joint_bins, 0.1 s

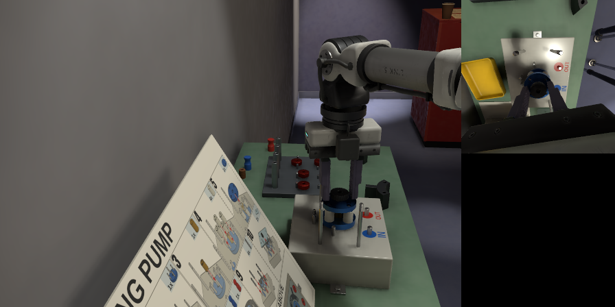R joints -69 108 83 128 71 85 19, 608 14 971, -1 0 -100, -98 -21 0, 37. Torso joints 623. Base. Camera 645 715 1348, 19 -90 -40, -98 -18 -5

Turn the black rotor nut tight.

128 130 129 128 127 126 84 85 128 128 128 128
